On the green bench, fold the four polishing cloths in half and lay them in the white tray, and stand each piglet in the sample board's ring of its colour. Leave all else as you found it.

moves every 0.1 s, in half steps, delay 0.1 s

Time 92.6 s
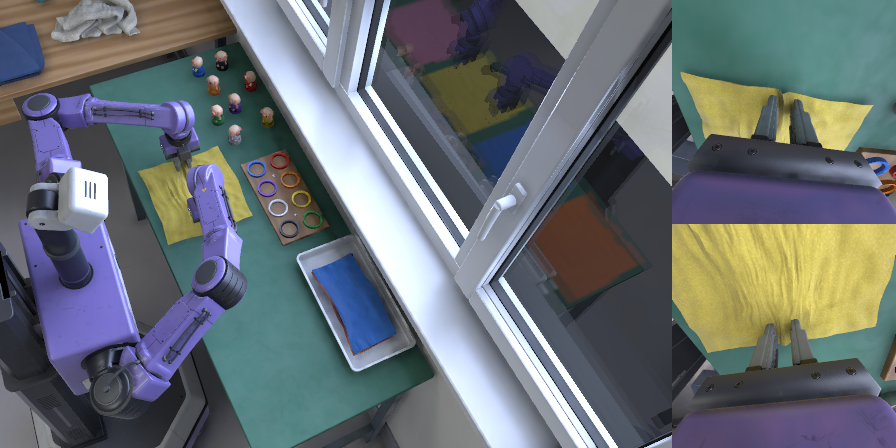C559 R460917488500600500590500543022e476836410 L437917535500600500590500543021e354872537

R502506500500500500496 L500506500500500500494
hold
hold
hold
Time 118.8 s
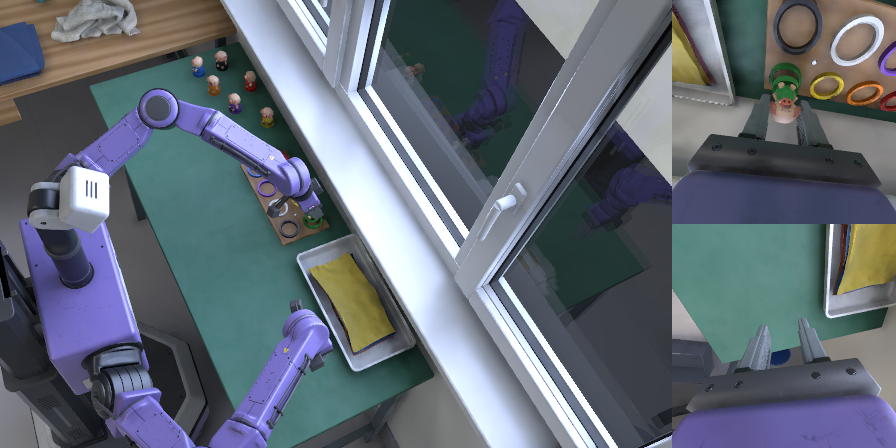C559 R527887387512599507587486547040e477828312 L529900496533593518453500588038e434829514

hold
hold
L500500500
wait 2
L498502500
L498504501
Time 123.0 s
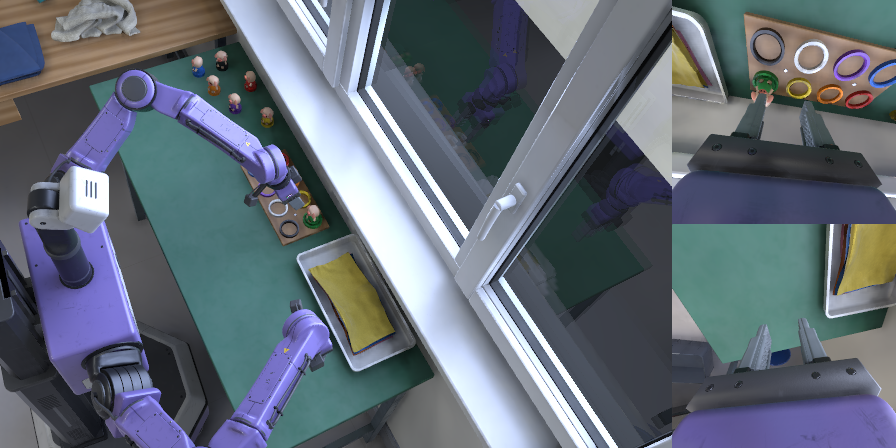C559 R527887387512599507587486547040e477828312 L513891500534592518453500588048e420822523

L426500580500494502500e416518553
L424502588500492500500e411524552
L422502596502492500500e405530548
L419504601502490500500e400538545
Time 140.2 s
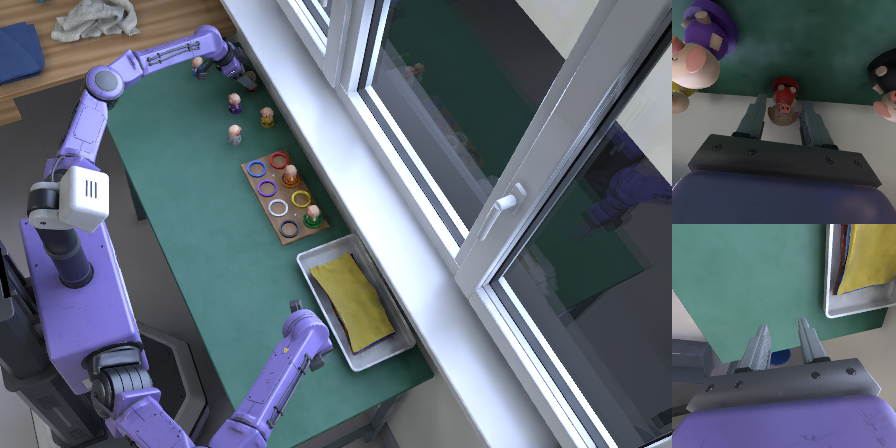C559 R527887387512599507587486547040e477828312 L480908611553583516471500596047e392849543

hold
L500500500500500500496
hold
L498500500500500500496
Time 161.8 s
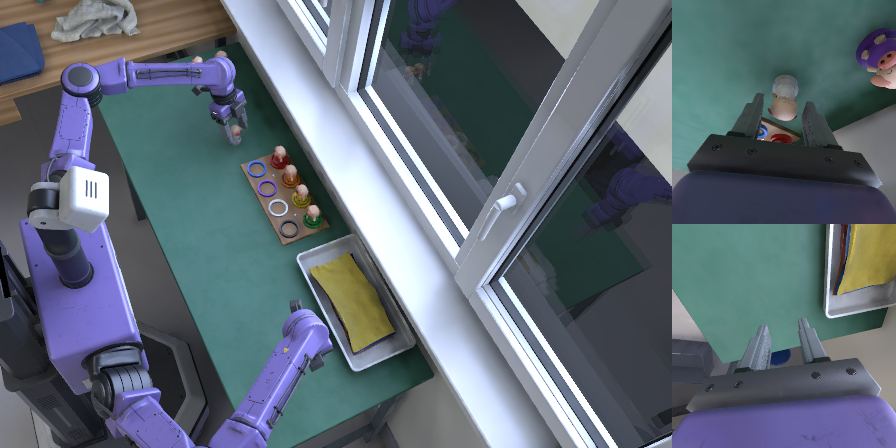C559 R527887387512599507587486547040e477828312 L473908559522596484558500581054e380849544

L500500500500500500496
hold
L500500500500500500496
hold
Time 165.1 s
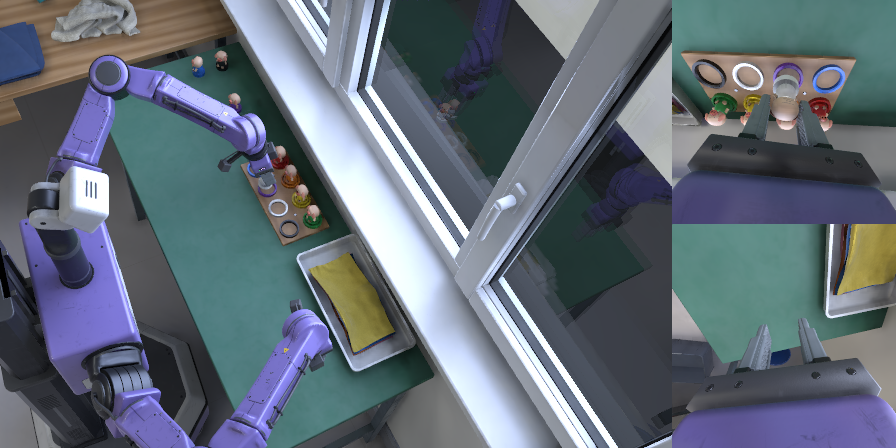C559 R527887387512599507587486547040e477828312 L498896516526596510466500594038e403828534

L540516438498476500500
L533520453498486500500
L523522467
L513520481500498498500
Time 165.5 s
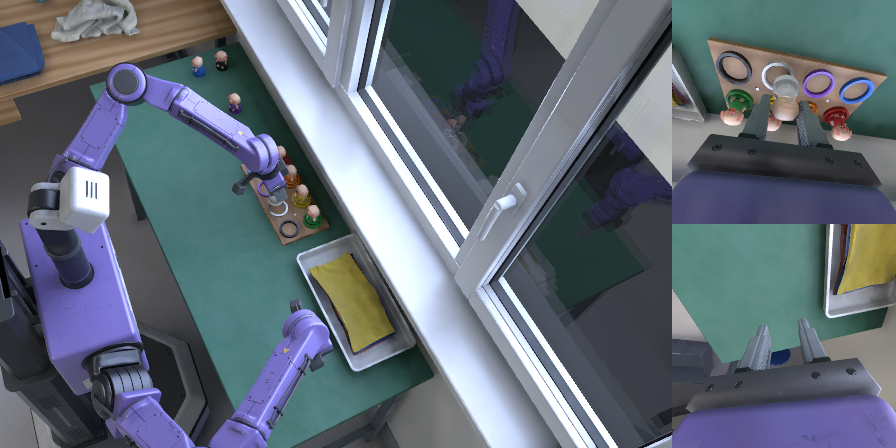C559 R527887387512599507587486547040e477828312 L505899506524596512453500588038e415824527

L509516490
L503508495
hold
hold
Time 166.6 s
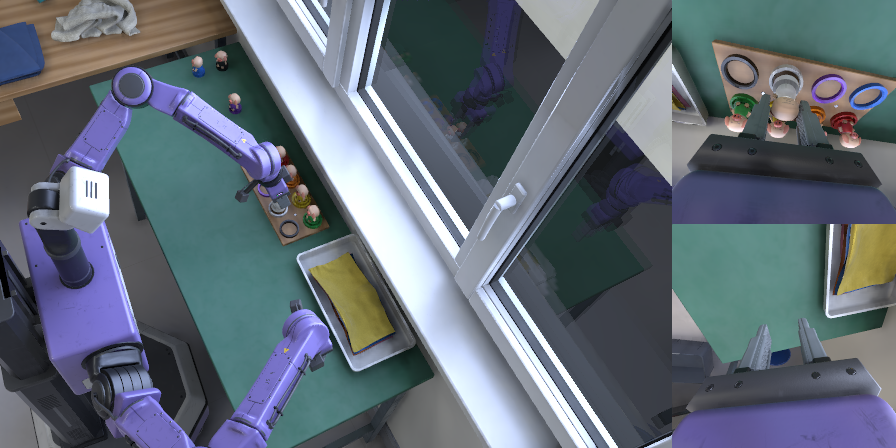C559 R527887387512599507587486547040e477828312 L507902504525596513453500588038e418824525

L500510500
L500508500
L500508500
L500508500
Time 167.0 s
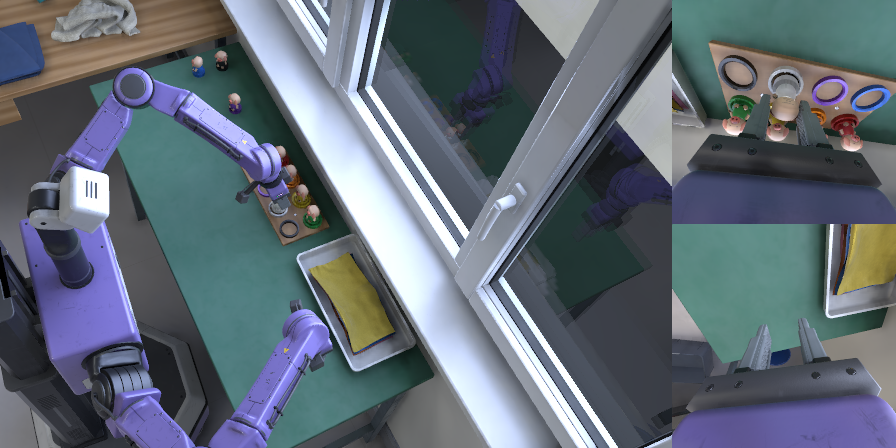C559 R527887387512599507587486547040e477828312 L507903504525596513453500588038e418825525

L500508500
L500506500
L500504500
L500504500
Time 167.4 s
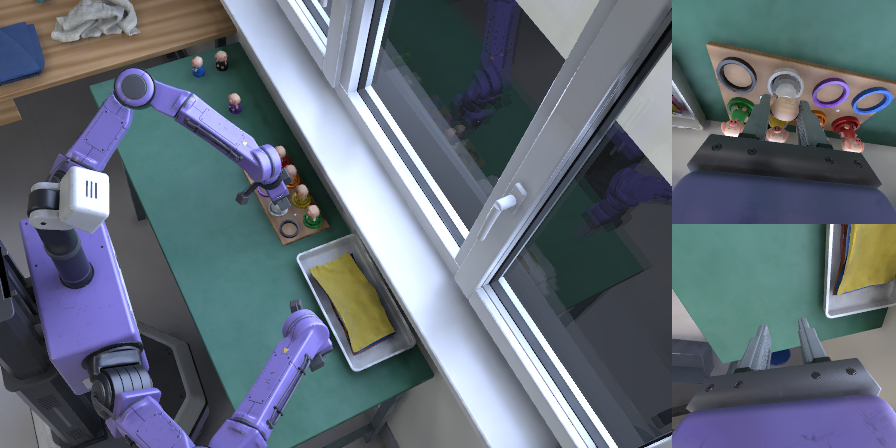C559 R527887387512599507587486547040e477828312 L507905504525596513453500588038e419825525

hold
hold
L500504500500500502510
hold
hold
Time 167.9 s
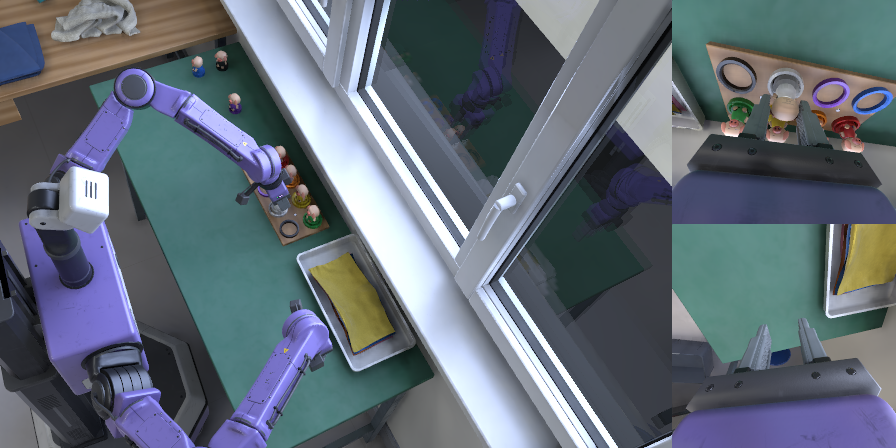C559 R527887387512599507587486547040e477828312 L507905504524596513453500588048e419825525

hold
L498498500
Le496506507
hold
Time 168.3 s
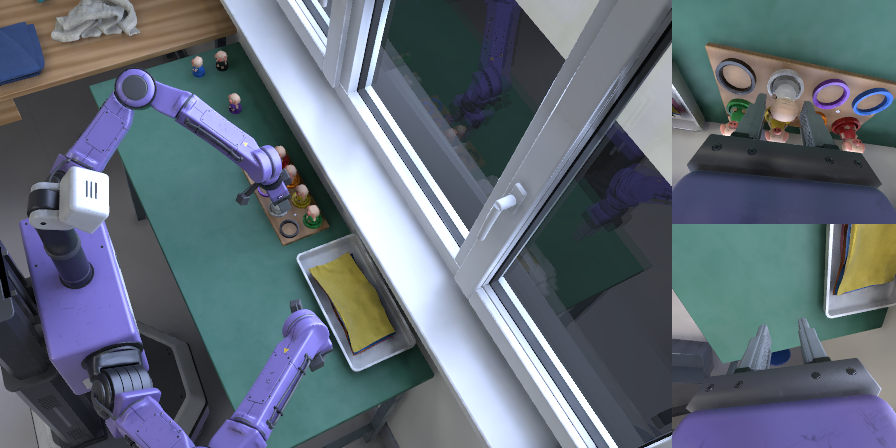C559 R527887387512599507587486547040e477828312 L507905504524596513453500588048e419825525

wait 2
L500500500
L500498500
L499490498
L495480497
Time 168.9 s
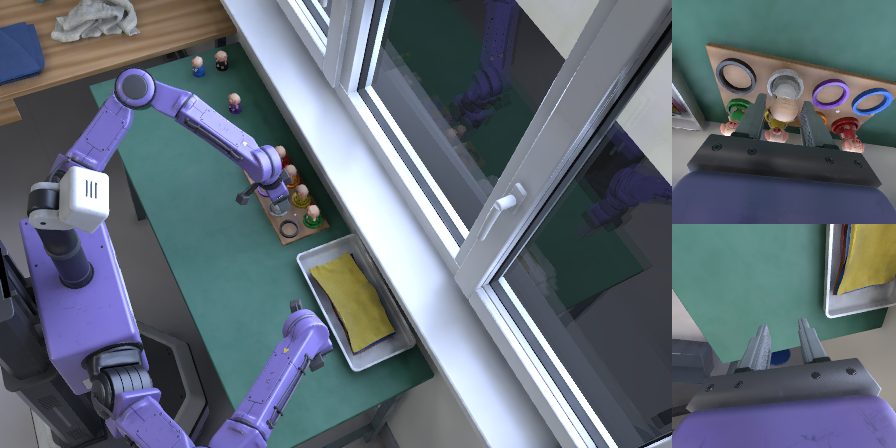C559 R527887387512599507587486547040e477828312 L507905504524596513453500588048e419826526

L491466494
L487458495
L484456500
L478458513500498498500
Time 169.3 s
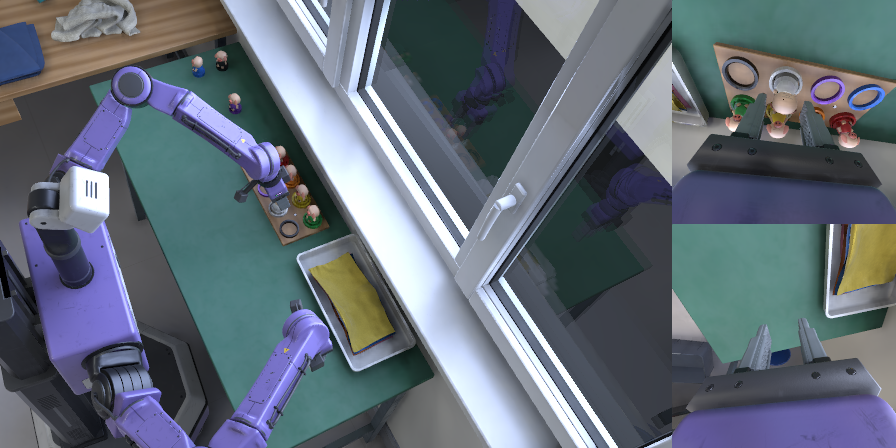C559 R527887387512599507587486547040e477828312 L506900503524596513453500588048e417824525

L462464536500494498500e451494523
L445468556500492498500e430500534
L433480570502490499500e420510540
L433490578502490499503
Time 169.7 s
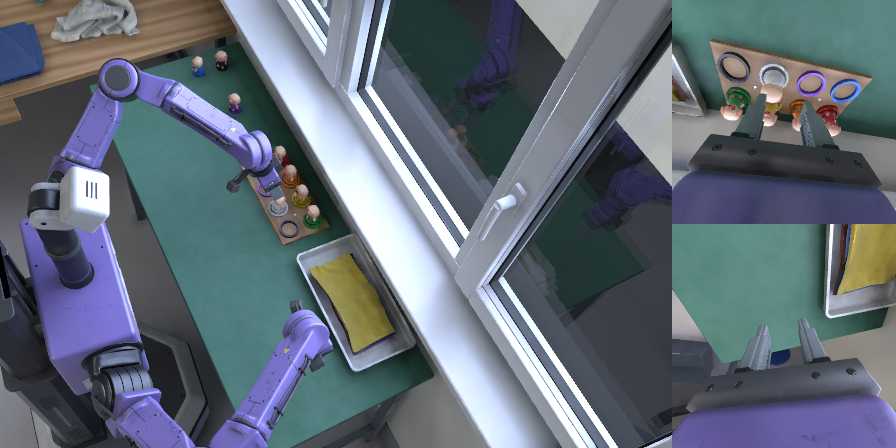C559 R527887387512599507587486547040e477828312 L500894508525596514451500587048e409822529

L436498589502488499500
L440500600502486499500
L443502613503486497500e419544535
L445504620503486497500e421552534
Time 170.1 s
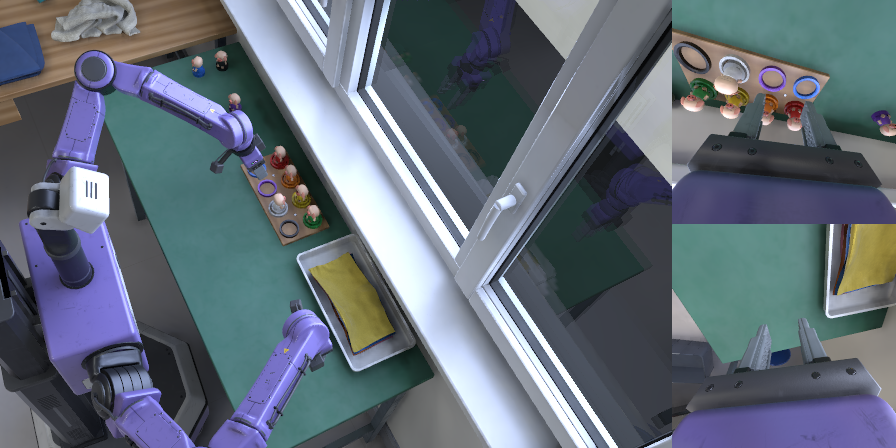C559 R527887387512599507587486547040e477828312 L488892523526595517445500584051e394825535

L447506627503484497500e429556528
L451506628502484499504e439554522
L456506627504484499500
L461504622505486497500
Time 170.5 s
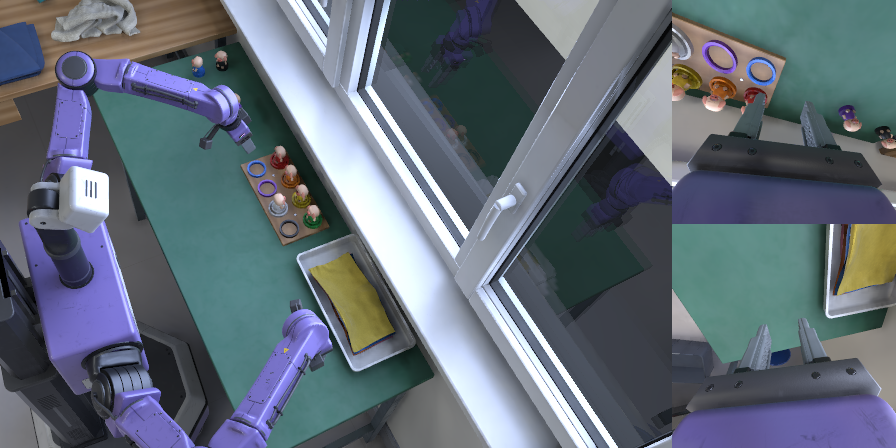C559 R527887387512599507587486547040e477828312 L479893544526594520438501578051e381835540

L465506613505488497500
L468506603502490499500
L471508592502490499500
L475510582502492499500
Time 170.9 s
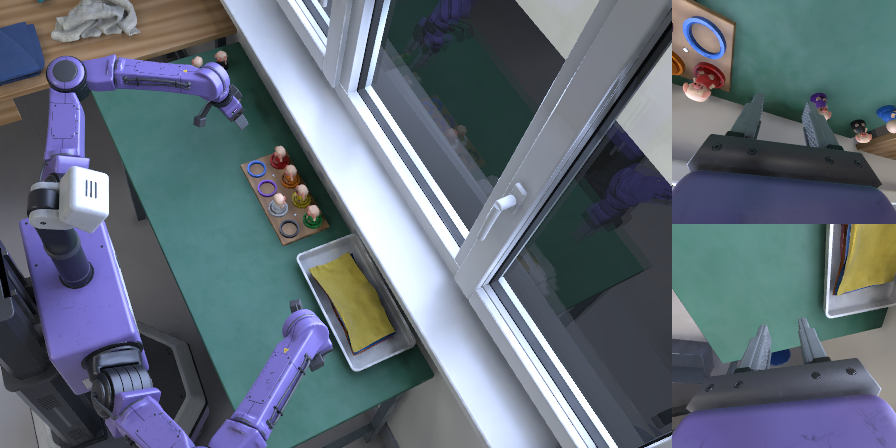C559 R527887387512599507587486547040e477828312 L472894564526594524432500574055e374841542

L479514575502492499500
L480516569502494499500
L485516560502494499500
L490514549
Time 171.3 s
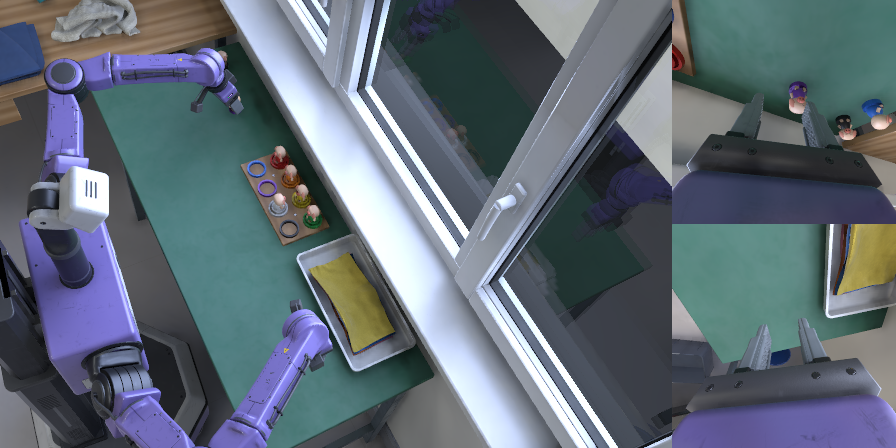C559 R527887387512599507587486547040e477828312 L468896578526593525429500570055e373844542

L493510535
L496508524
hold
hold
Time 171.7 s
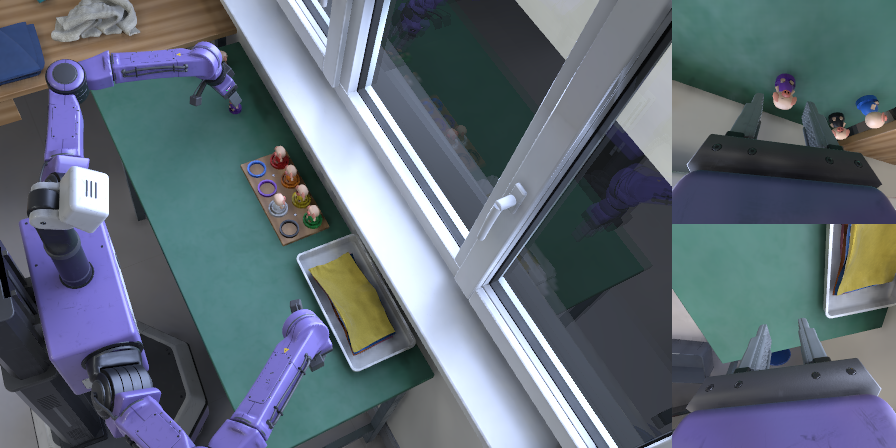C559 R527887387512599507587486547040e477828312 L466898585526593526428500569055e373845542

hold
hold
L503506503
L505516505500502500500
L508530508502504500500
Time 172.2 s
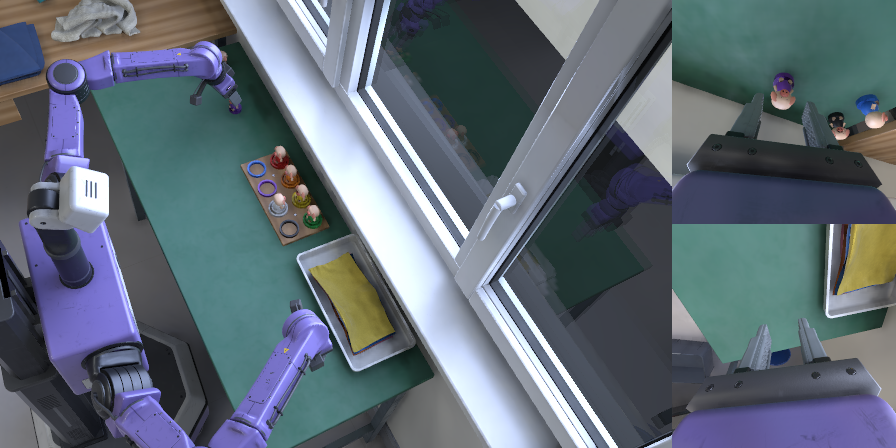C559 R527887387512599507587486547040e477828312 L466899586526593527428500569055e373845542

L512538511502506500500
L512538511e514504501
L512534511500504500500e514506501
L508526508
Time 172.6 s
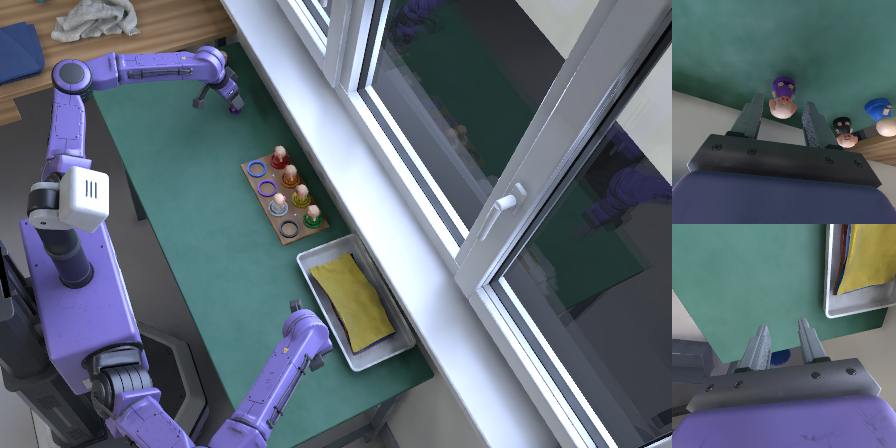C559 R527887387512599507587486547040e477828312 L468905588526593527430499571055e376845543

L507518506500504498500
hold
hold
L500500500500500500500
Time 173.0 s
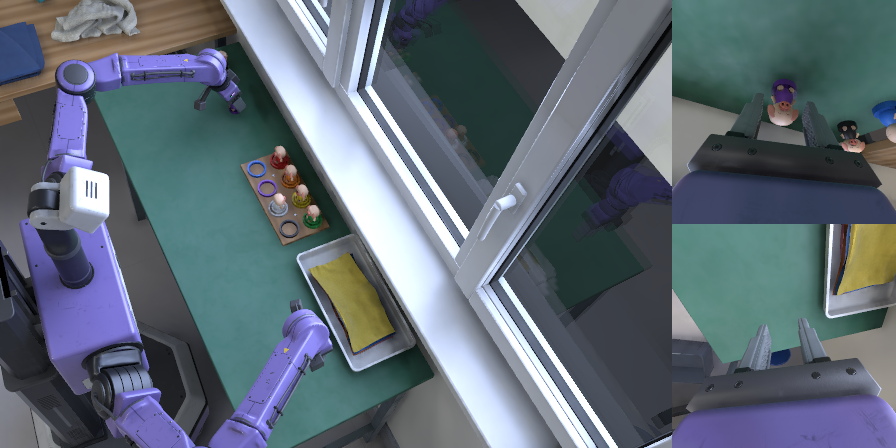C559 R527887387512599507587486547040e477828312 L469908589527593526431500573055e377845543

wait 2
L500500500500500500496
hold
L500500500500500500496
hold
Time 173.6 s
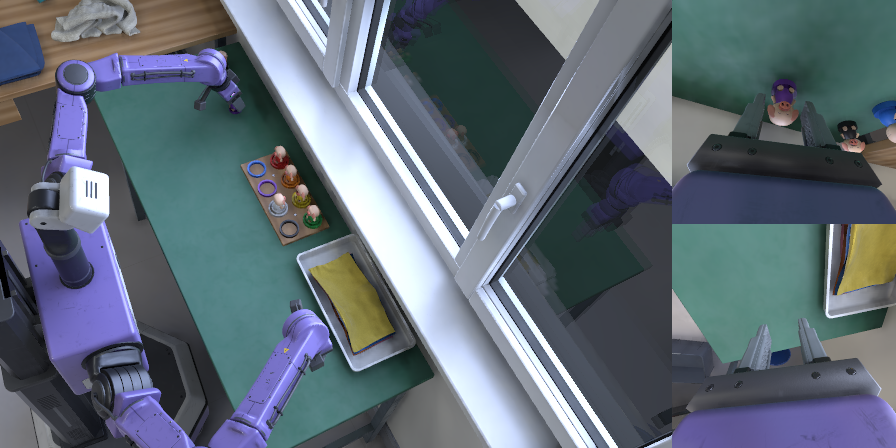C559 R527887387512599507587486547040e477828312 L469908589527593526431500573051e377845543

L500500500500500500496
hold
L500500500500500500496
hold
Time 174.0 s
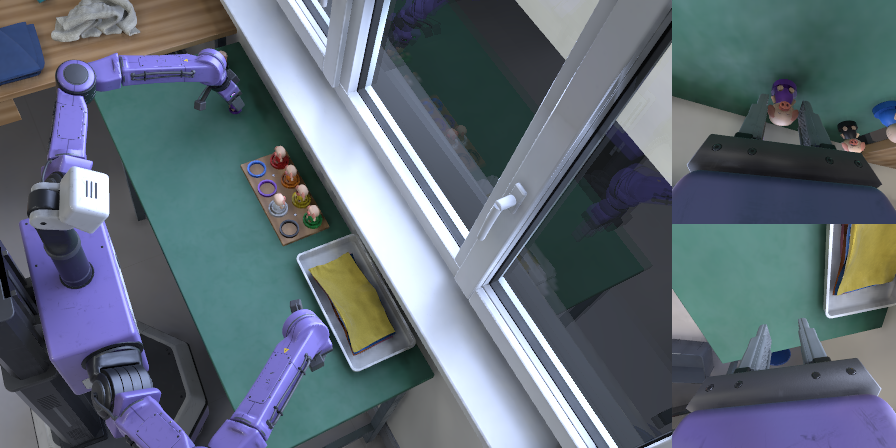C559 R527887387512599507587486547040e477828312 L469908589527593526431500573043e378845543

L500500500500500500496
hold
L500500500500500500496
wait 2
L498496500
L499490496
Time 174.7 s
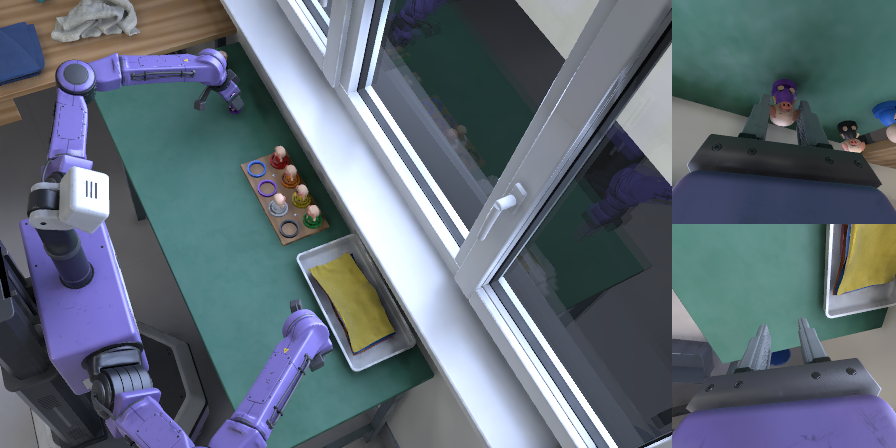C559 R527887387512599507587486547040e477828312 L469908589527593526431500573038e378845543

L499476487
L500466477500502500500
L503458464500504500500
L504460452500506500500
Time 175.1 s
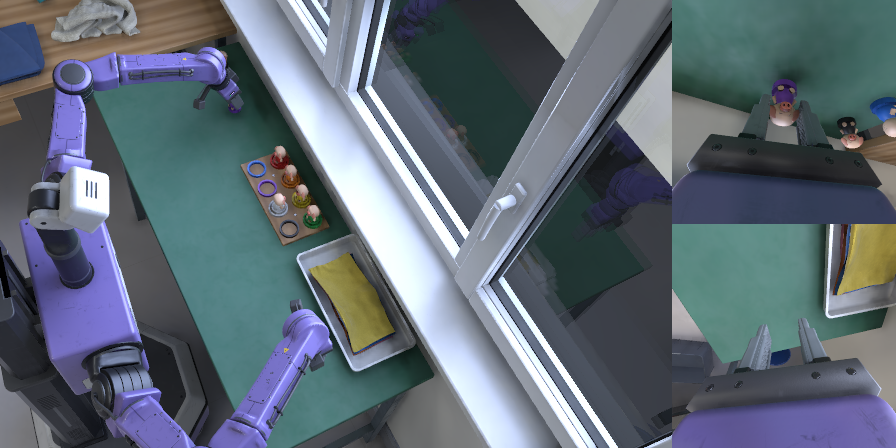C559 R527887387512599507587486547040e477828312 L469904586527593526432500573038e376845543

L510464436500508500500
L515470425500508500500
L520476412500510500500
L524482403500510502500
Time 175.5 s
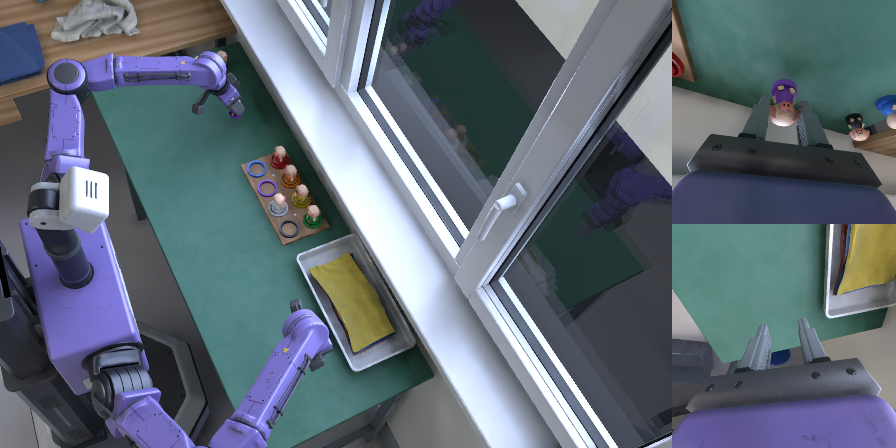C559 R527887387512599507587486547040e477828312 L471898575529592525435499576038e374844542

L530488396498512500500e515482498
L535492393498512500500e524474496
L541498387498514500500e534470494
L548500382500516500500e546460491
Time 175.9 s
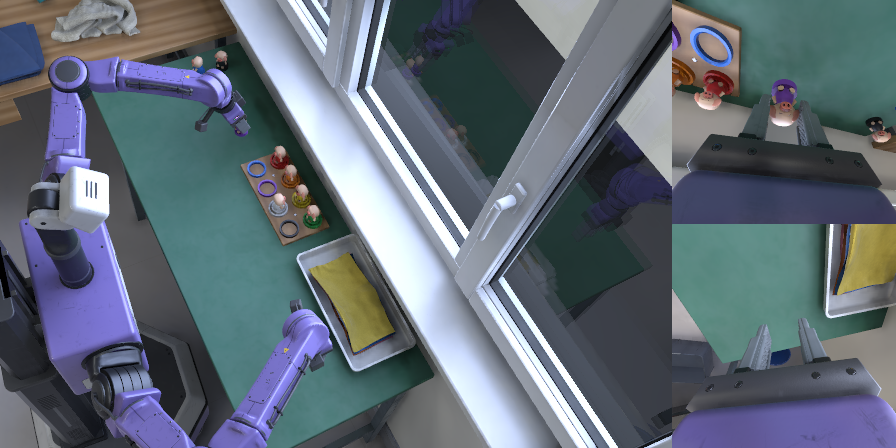C559 R527887387512599507587486547040e477828312 L477896557530593523440499580038e376841542

L553502379500518500500e559456486
L555502382500516500500e566454482
L554504392498514500500e569458478
L551508404498510500500e567464478
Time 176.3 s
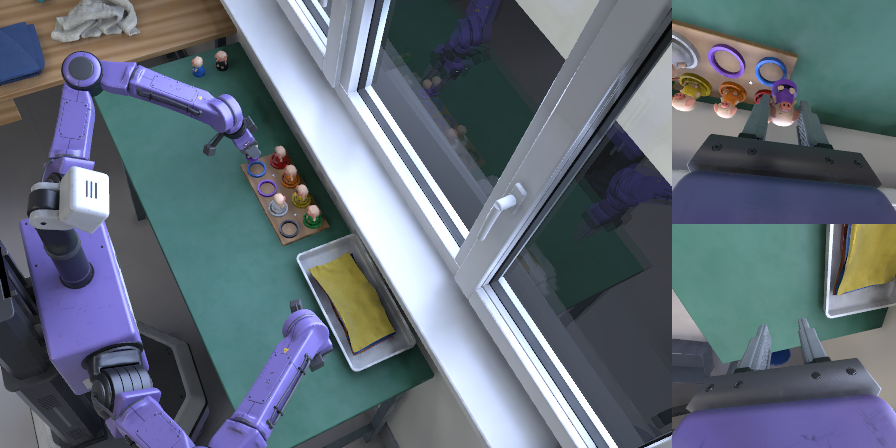C559 R527887387512599507587486547040e477828312 L486896537532593520448499586038e385833540

L547512419e566472477
L542516432498504500500
L531520450
L523522465
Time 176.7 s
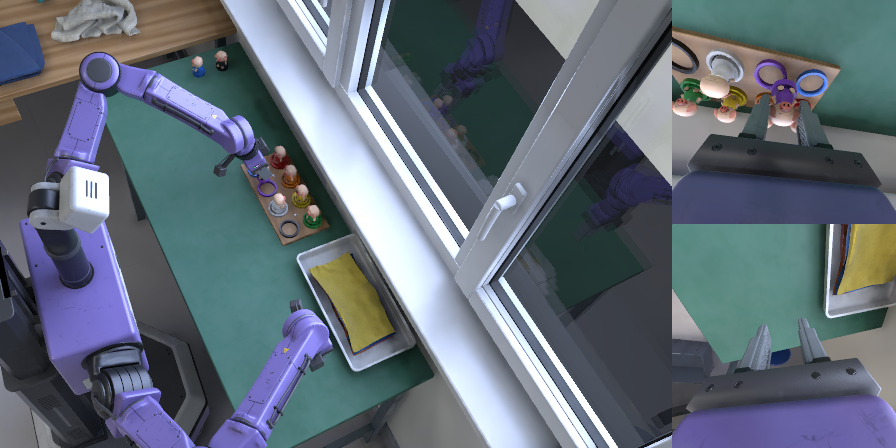C559 R527887387512599507587486547040e477828312 L495899523532593519452499587038e397827536

L515518481500502498500
L509516490
hold
L500504498
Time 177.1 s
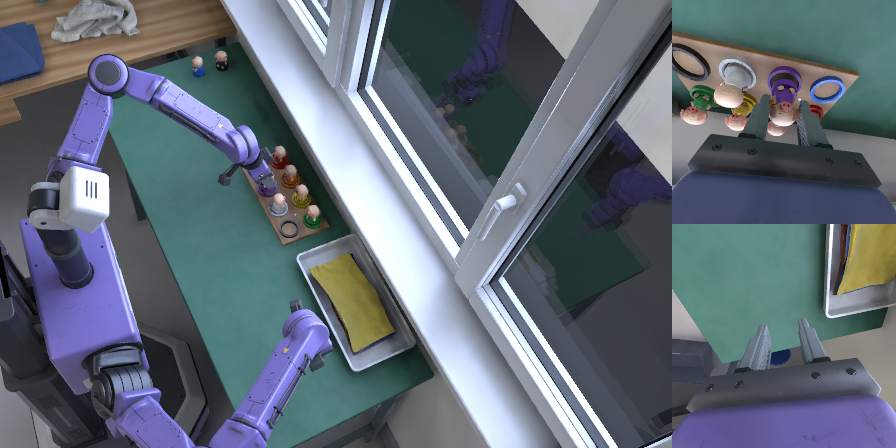C559 R527887387512599507587486547040e477828312 L497902519533593518452500588038e402827534

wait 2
L500500500
L500502500
L498504500
L498506500
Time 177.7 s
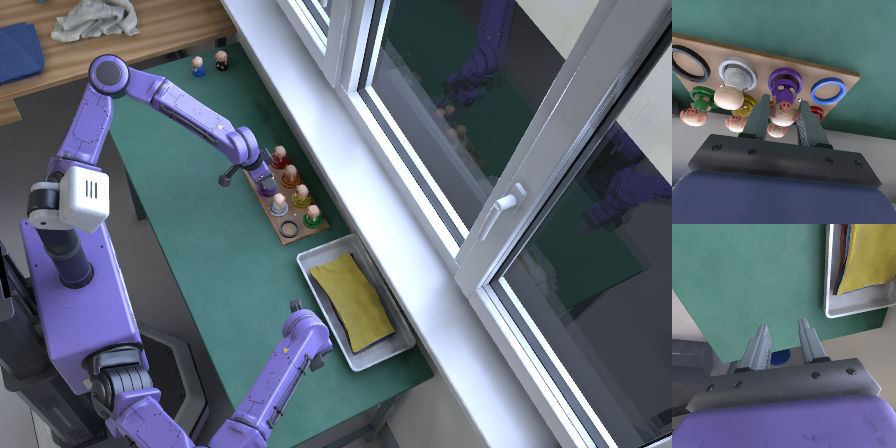C559 R527887387512599507587486547040e477828312 L497903519533593518452500588038e403827534

L498508500
L500508500
L500508500
L500508500
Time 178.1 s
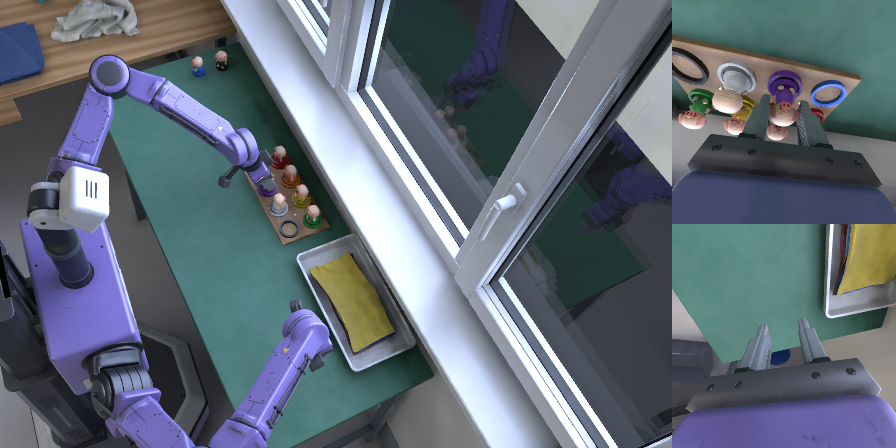C559 R527887387512599507587486547040e477828312 L497904519533593518452500588038e403827534

L498506500
L498506500
L500504500
L500504500
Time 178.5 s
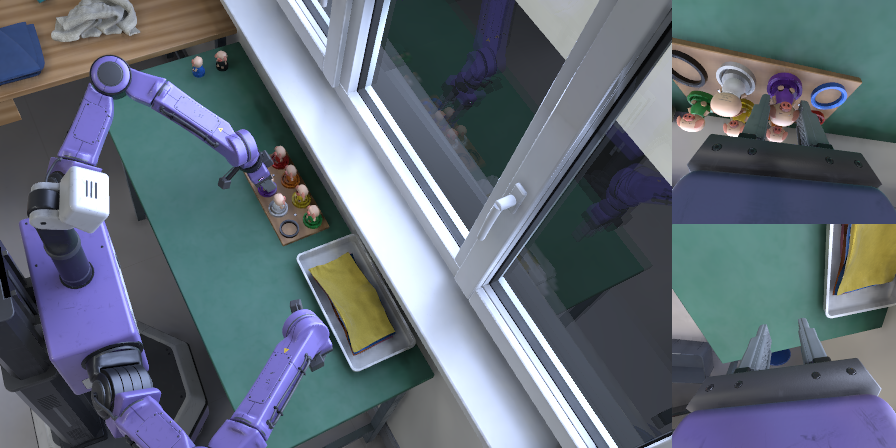C559 R527887387512599507587486547040e477828312 L497905519533593518452500588038e403827534

hold
L500502500
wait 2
L500502500500500500510
hold
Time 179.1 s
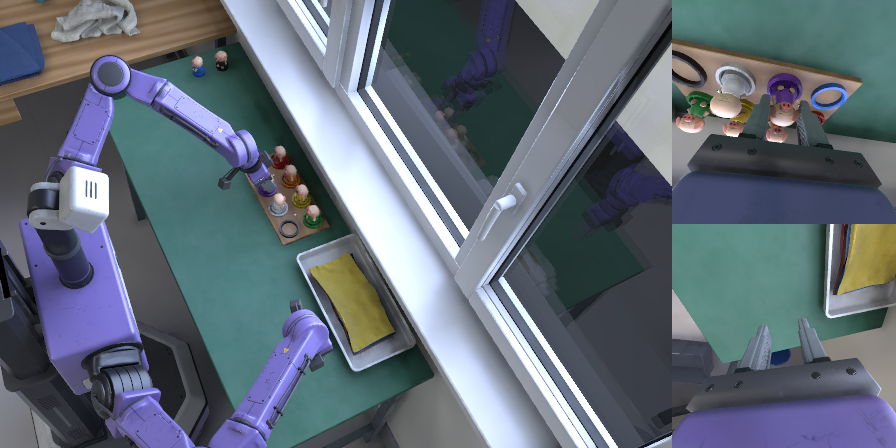C559 R527887387512599507587486547040e477828312 L497905519533593518452500588039e403827534

hold
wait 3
L497492497
L491482494
L486468490
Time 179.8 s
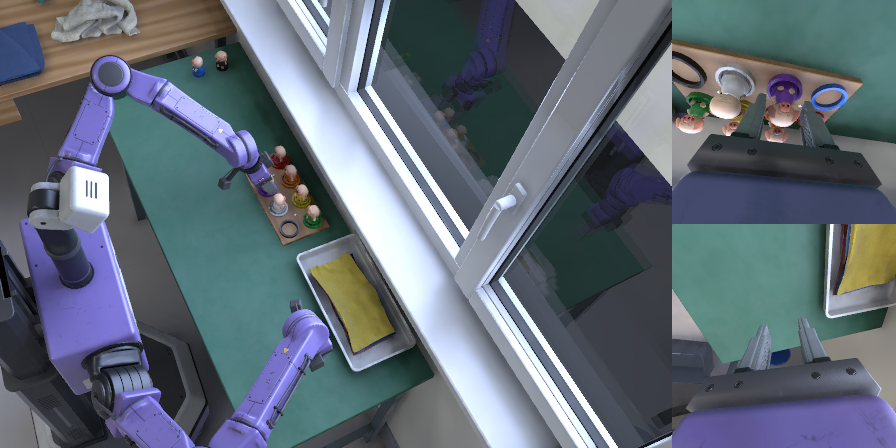C559 R527887387512599507587486547040e477828312 L497905519533593518452500588048e403827534

L484458492e479492503
L481454501
L478454515
L466458537500504498500
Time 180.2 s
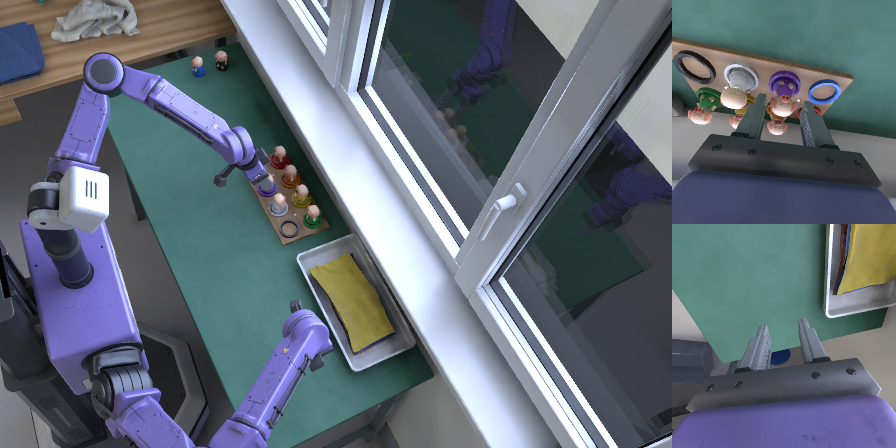C559 R527887387512599507587486547040e477828312 L494899518533592519452499588048e400826534

L454462561501506496500
L444474575501508494500e405554534
L438486581501510494503
L437496585501512494500
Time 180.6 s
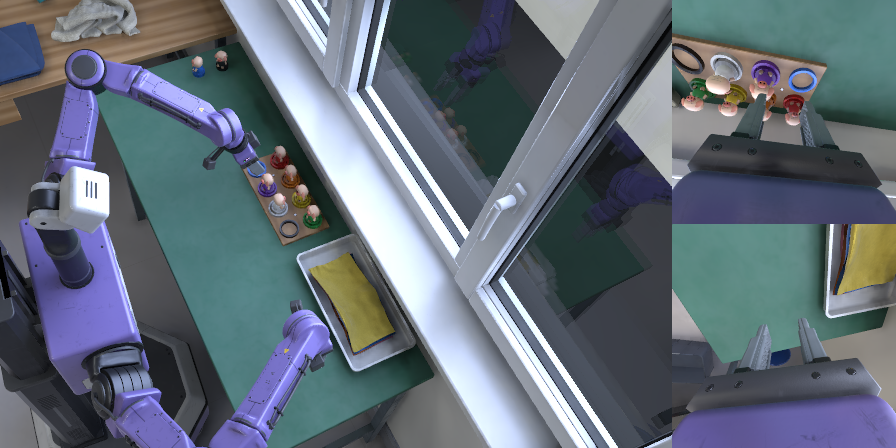C559 R527887387512599507587486547040e477828312 L487892526536592518455500589048e387829538

L436500591503514495500
L434502599503514495500
L432504605503516495500
L431504610501518494500
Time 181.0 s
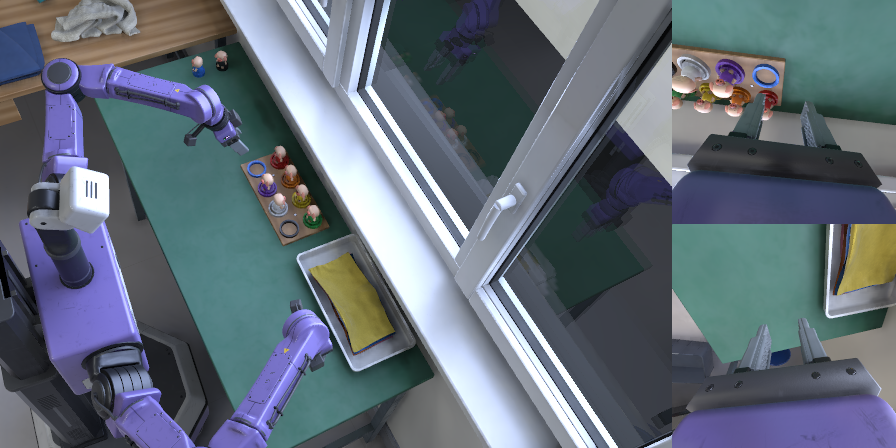C559 R527887387512599507587486547040e477828312 L476891542541590516462501593051e370846542

L430504614501520494500e442610485
L429504616503520495500e453590480
L429504618503520495503e462564480
L431504617503520495500e473538485
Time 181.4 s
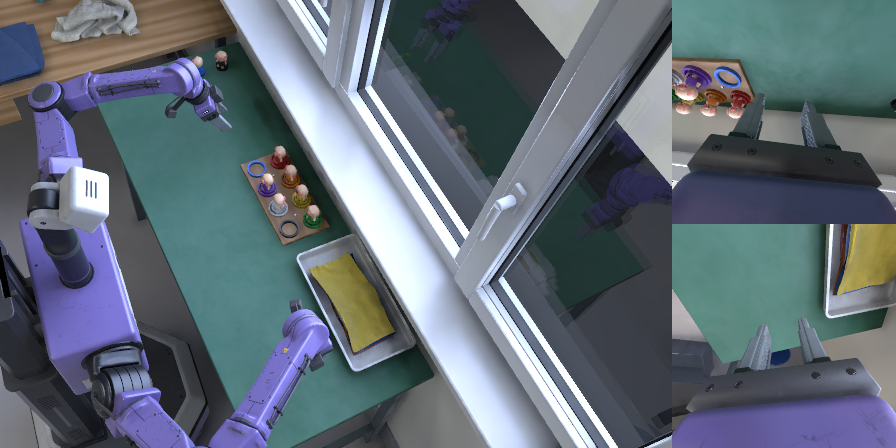C559 R527887387512599507587486547040e477828312 L464892561546588511474502597051e359866540

L431506617503520495500e480522489
L436504614503520495500
L440504609503520495500
L445502604501518494500
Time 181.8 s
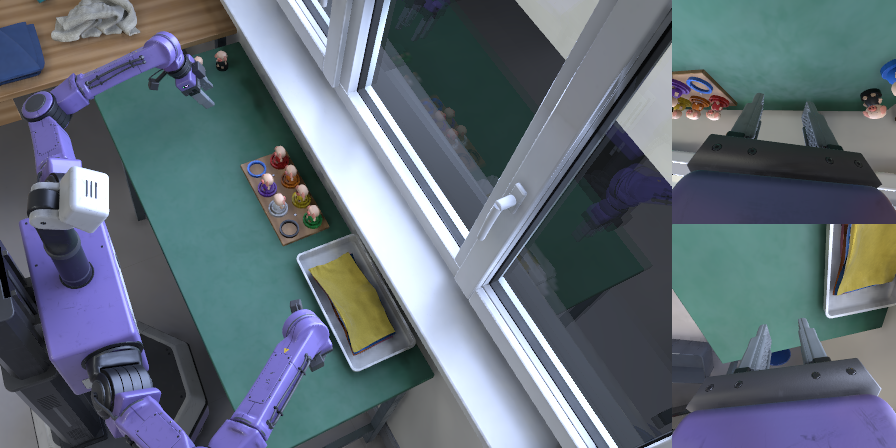C559 R527887387512599507587486547040e477828312 L452892581550586506486501599054e355871538

L451504597501516494500
L457504590501516496500
L463508581501514496500
L468508577501512496500
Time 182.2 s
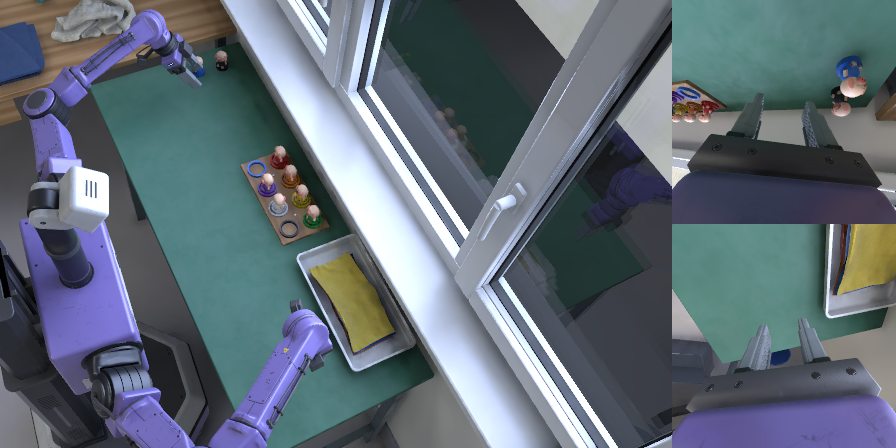C559 R527887387512599507587486547040e477828312 L442893598554584500498501600054e357868539

L472514571501512496500
L475518568503510497500
L476520564503510497500
L480520557502508499500
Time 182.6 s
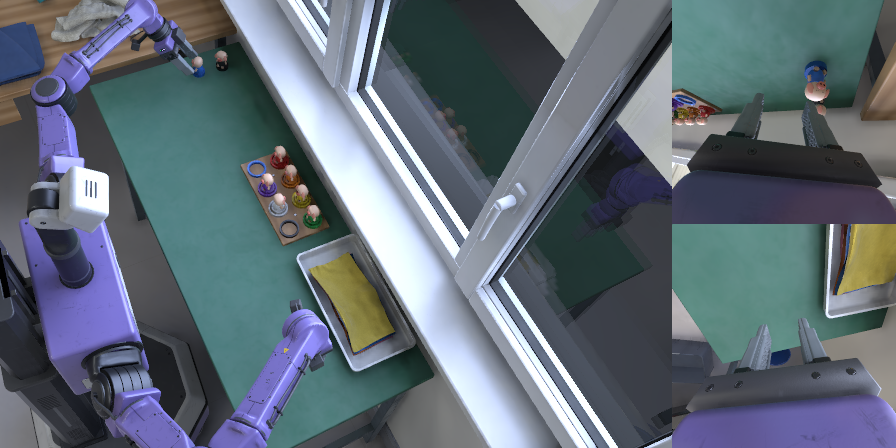C559 R527887387512599507587486547040e477828312 L437896611556583496506501600054e363858542

L486516548500506498500
L493512537500504498500
L498508526500504498500
L500504515
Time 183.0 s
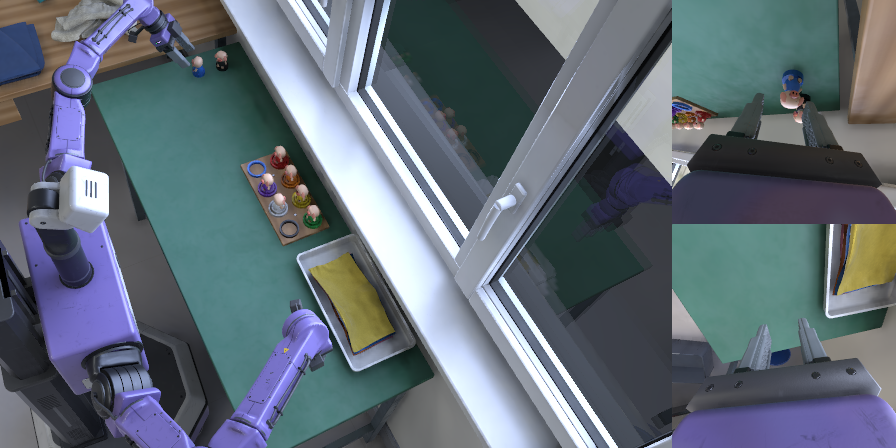C559 R527887387512599507587486547040e477828312 L434899619556582493510501599054e375851544

L500502506
hold
hold
hold
